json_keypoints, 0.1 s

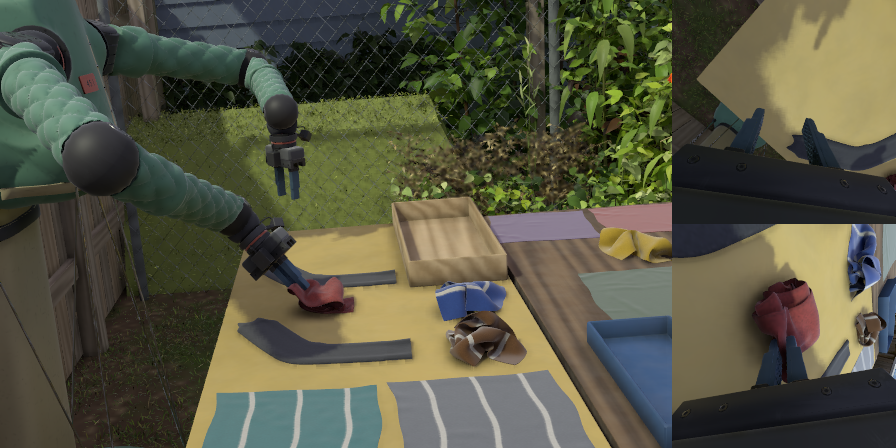R 621 -290 49, 65 -18 -74, 71 -21 67, 8. L 560 169 142, 0 1 -100, 64 -77 -1, 50. Base. Camera 820 -2072 679, -6 96 -27, 100 4 -8
{"right": {"points": [543.1, -267.8, 137.6, 611.0, -286.8, 39.5, 630.8, -292.7, 58.3]}, "left": {"points": [560.6, 168.0, 262.1, 582.6, 142.1, 141.8, 537.6, 195.8, 142.4]}, "base": [0.0, 0.0, 0.000]}

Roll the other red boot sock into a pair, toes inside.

{"right": {"points": [532.2, -267.4, 132.1, 601.0, -285.2, 34.6, 619.4, -290.2, 51.9]}, "left": {"points": [561.0, 167.9, 261.9, 582.9, 142.1, 141.6, 537.9, 195.8, 142.2]}}
